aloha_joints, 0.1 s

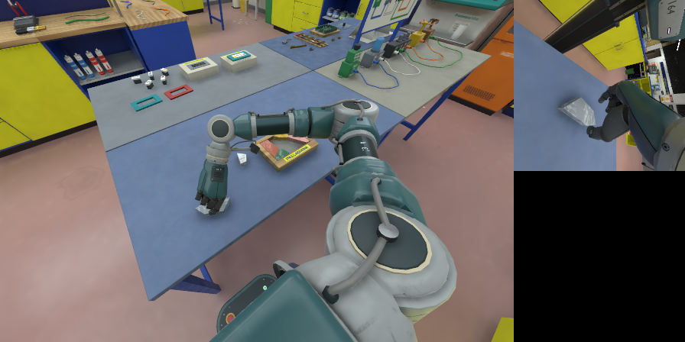R joints 71 56 -83 112 120 -72 -116, 390 -77 59, 19 40 -90, -90 44 0, 36, tips 15 12 124, 15 82 126, 6 44 75, -10 40 66, -21 39 60. Torso joints 693. Base. Camera 113 -47 545, 48 -35 -81, -59 -81 0
[1.236, 0.986, -1.440, 1.960, 2.089, -1.258, -2.020, 0.38, 0.015, 0.012, 0.124, 0.015, 0.082, 0.126, 0.006, 0.044, 0.075, -0.010, 0.040, 0.066, -0.021, 0.039, 0.060, 0.693, 0.000, 0.000, 0.000]

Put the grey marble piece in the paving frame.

[1.229, 0.982, -1.437, 1.957, 2.082, -1.261, -2.030, 0.38, 0.015, 0.011, 0.124, 0.015, 0.082, 0.126, 0.006, 0.043, 0.075, -0.010, 0.040, 0.067, -0.021, 0.039, 0.060, 0.692, 0.000, 0.000, 0.000]
